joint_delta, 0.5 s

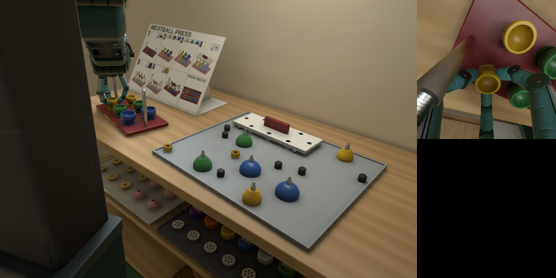R joints -33 51 46 18 -61 152, 578 361 52, -1 0 -100, -54 -84 1, 32, tips 0 -22 152, 22 13 152, -22 13 152. Torso joints 701. Base. Camera -317 -308 468, 84 28 -47, 33 -94 3

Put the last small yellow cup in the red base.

R500501487502512496486t500506498i492495497m508496497 B500500500
